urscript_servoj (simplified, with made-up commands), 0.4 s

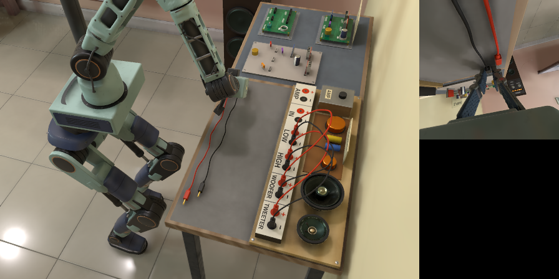R joints -10 32 -21 121 72 66 30, 449 158 873, 5 77 -64, -100 7 0, 17. Torso joints 275. Base. Camera 630 -831 1801, -19 61 -77, 97 24 -5
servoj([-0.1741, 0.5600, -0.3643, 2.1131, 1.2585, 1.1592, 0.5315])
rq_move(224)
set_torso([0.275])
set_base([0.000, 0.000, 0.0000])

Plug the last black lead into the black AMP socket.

servoj([-0.1762, 0.5596, -0.3636, 2.1129, 1.2616, 1.1514, 0.5269])
rq_move(255)
